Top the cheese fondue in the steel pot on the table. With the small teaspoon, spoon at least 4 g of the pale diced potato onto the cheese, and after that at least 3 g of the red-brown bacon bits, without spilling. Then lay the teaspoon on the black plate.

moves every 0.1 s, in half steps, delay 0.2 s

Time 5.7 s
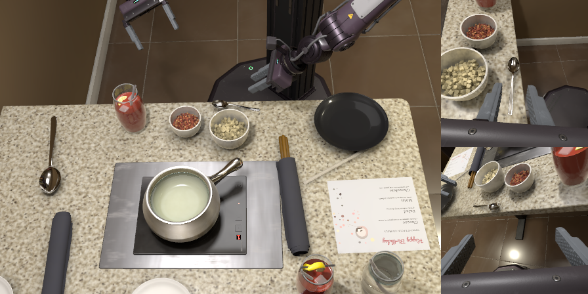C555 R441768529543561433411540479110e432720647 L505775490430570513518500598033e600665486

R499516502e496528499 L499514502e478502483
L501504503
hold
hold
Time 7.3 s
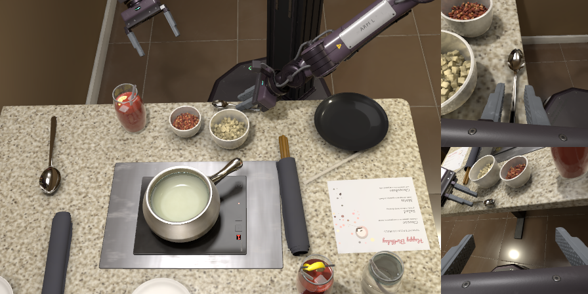C555 R441774529543561433411540479110e432728647 L495796491430570513518500598026e603702500

L499506502
hold
hold
hold
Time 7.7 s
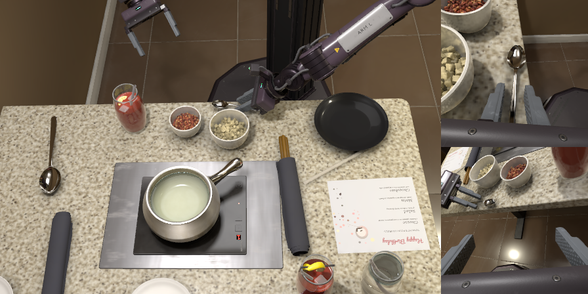C555 R441774529543561433411540479110e432728647 L495799492430570513517500598026e602705502

hold
hold
L500500500
hold
hold
L500500500500500500474
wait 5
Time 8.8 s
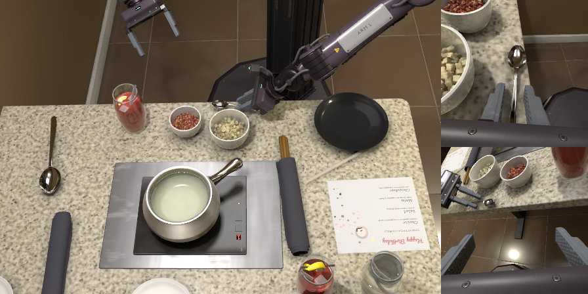C555 R441774529543561433411540479110e432728647 L495799491430570513518500598024e602705501

hold
hold
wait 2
L501490503499500497500
L504476501499498496500
